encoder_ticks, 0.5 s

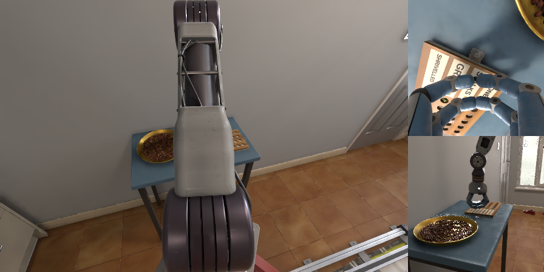R joints 65 55 101 -27 18 -16, 428 -555 44, -7 -18 -98, 91 -41 1, 2, tips 18 -9 130, 18 9 130, -18 5 131, -18 -6 131. Torso joints 528. Head -69 42. Camera 173 112 707, 27 -70 -66, -93 -36 0
2791,2676,3193,1746,2258,1863,2,18,-9,130,18,9,130,-18,5,131,-18,-6,131,528,1267,2522

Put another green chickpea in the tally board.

2914,2705,3154,1783,2246,1707,0,18,-8,129,18,5,128,-18,-2,127,-18,1,127,527,1268,2522
